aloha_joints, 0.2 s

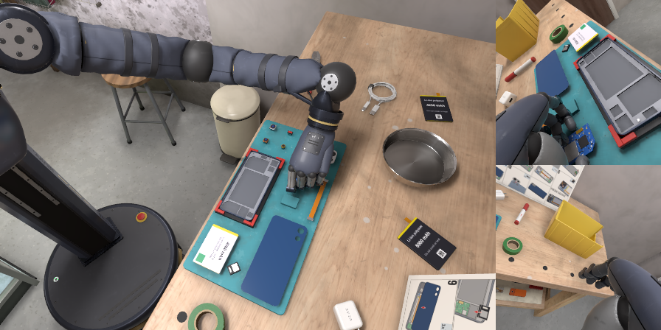R joints 124 17 -84 123 90 -96 105, 373 13 280, 0 0 -100, 100 0 0, 96, tips 15 -12 123, 21 106 124, 4 106 125, -13 107 122, -28 104 102. L joints 27 58 -3 66 89 -96 -80, 479 516 12, 0 0 -100, -39 92 0, 21, tips 17 -22 106, 17 -72 107, 6 -44 75, -9 -40 66, -21 -39 60. Torso joints 688. Base. Camera 700 217 616, -45 33 -83, 66 75 -6
[0.467, 1.011, -0.046, 1.160, 1.560, -1.680, -1.393, 0.22, 0.017, -0.022, 0.106, 0.017, -0.072, 0.107, 0.006, -0.044, 0.075, -0.009, -0.040, 0.066, -0.021, -0.039, 0.060, 2.160, 0.305, -1.472, 2.144, 1.569, -1.668, 1.836, 1.00, 0.015, -0.012, 0.123, 0.021, 0.106, 0.124, 0.004, 0.106, 0.125, -0.013, 0.107, 0.122, -0.028, 0.104, 0.102, 0.688, 0.000, 0.000, 0.000]

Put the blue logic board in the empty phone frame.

[0.461, 1.011, -0.043, 1.162, 1.560, -1.677, -1.394, 0.21, 0.017, -0.022, 0.107, 0.017, -0.072, 0.107, 0.006, -0.044, 0.075, -0.009, -0.040, 0.066, -0.021, -0.039, 0.060, 2.160, 0.305, -1.473, 2.143, 1.569, -1.668, 1.836, 1.00, 0.015, -0.012, 0.123, 0.021, 0.106, 0.124, 0.004, 0.106, 0.125, -0.013, 0.107, 0.122, -0.028, 0.104, 0.102, 0.688, 0.000, 0.000, 0.000]
